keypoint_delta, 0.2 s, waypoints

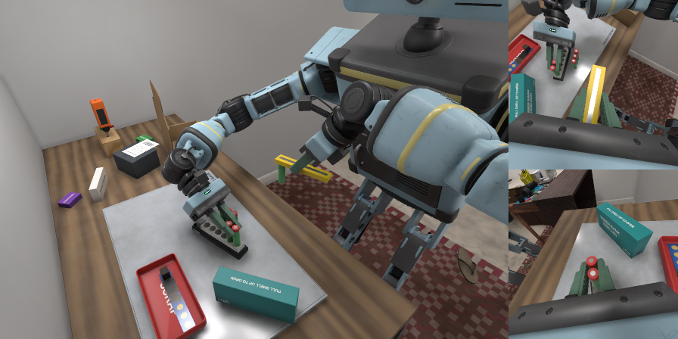R -65 499 464, 66 56 -51, -61 -1 -79, 17. L 94 350 516, -46 82 35, 62 1 79, 24. Base. Camera 591, -2 57 82, 100 3 0

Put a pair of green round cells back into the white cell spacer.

R499514500497500495506500505 L500500500494499492506500508 B500500500
